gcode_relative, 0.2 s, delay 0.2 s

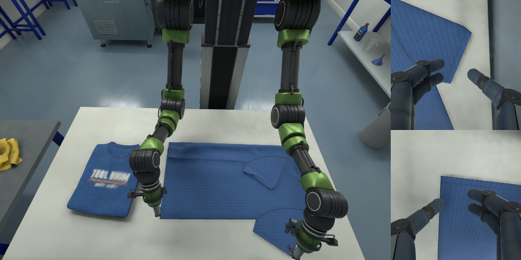R 653 -274 919, 0 0 -100, -97 -23 0, 34, tips 0 -26 146, 12 25 146, -12 25 147. L 764 208 918, 0 0 -100, 96 -28 0, 33, tips 0 26 145, 12 -24 147, -12 -25 147. Base. Camera 844 -125 1677, -58 -2 -81, -3 100 0

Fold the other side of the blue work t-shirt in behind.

T1 G91 G1 X0.2 Y-0.8 Z-7.7 A0.0 B0.0 C0.0 S34.0
T2 G91 G1 X-0.1 Y0.1 Z-7.8 A0.0 B0.0 C0.0 S33.4
